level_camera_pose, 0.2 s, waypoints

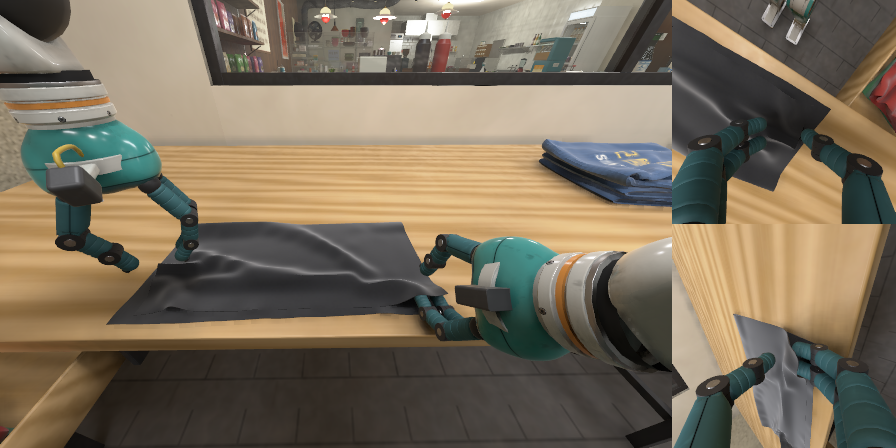R 120 225 189, -19 70 69, 1 70 -72, 18, tips 0 -18 145, 12 17 146, -12 17 146. L -220 185 204, 0 100 0, -88 0 -48, 37, tips 0 28 146, 12 -27 147, -12 -27 147. Base. Head 0 35. Camera 1059, 0 57 82, 100 0 0
R530556297481570569501570428018t500500500i500500500m500500500 L445546301500600500412500452037t500500500i500500500m500500500 B500500500 E500500

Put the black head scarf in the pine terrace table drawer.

R530556297480570568501570429018m500501500 Lm500501500 E500499
